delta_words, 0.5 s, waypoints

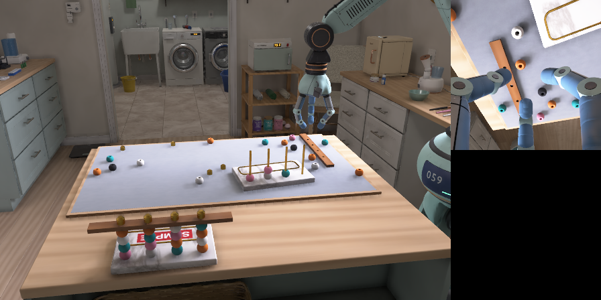R 256 373 1114, 0 100 0, -80 0 60, 40, tips 0 -28 147, 25 14 147, -25 14 147. Base. Camera 516, 0 38 92, 100 1 0

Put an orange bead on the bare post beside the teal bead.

R right 16 down 85 away 23 cw 14 open 1t500500500i501500500m500500500 B500500500
